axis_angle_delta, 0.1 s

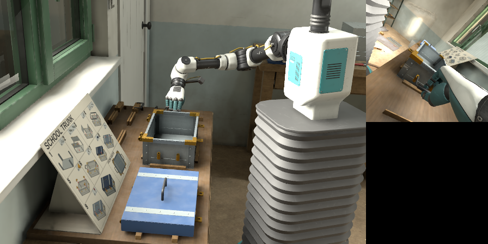R 403 -356 87, 12 29 -95, 35 88 32, 0, tips 15 36 124, 16 57 127, 6 44 66, -10 38 59, -21 38 54. Base. Camera 876 1268 765, -27 -88 -38, -96 28 4

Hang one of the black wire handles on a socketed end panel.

position: -0.1 -0.3 -0.1; rotation: -0.73 0.66 -0.18 0.1; thumb: 0.2 1.8 -0.7; index: 0.3 -1.9 -0.7; middle: 0.0 0.0 0.1; ring: 0.0 0.0 0.0; little: 0.1 0.0 0.0
